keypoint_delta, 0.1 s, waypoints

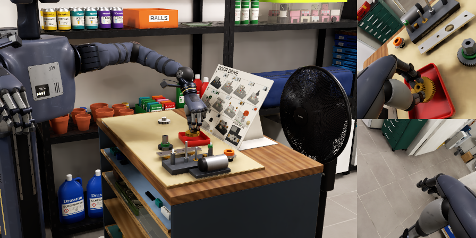R -373 284 910, 0 100 0, 82 0 -58, 96, tips 15 -12 123, 21 106 124, 4 106 125, -13 107 122, -28 104 102. L 57 521 1596, 0 100 0, -42 0 91, 12, tips 15 -34 124, 23 -61 125, 6 -60 124, -10 -43 56, -22 -42 51. Base. Camera 590, 0 29 96, 100 0 0

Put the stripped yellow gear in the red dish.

R500499500 L500522499505500491495500513t500493498i499504499m501503499r500500500l501502502 B500500499
